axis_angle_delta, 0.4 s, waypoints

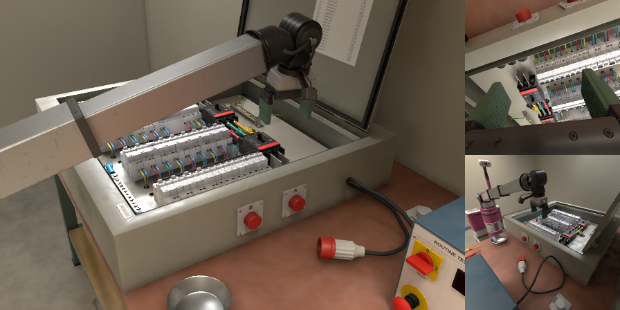R 1054 -75 268, -5 8 -100, -99 13 6, 94. Camera 474 -790 694, 45 73 -51, 85 -52 0

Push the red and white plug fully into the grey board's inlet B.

position: 6.6 -10.2 -2.5; rotation: 0.12 0.05 0.99 24.3
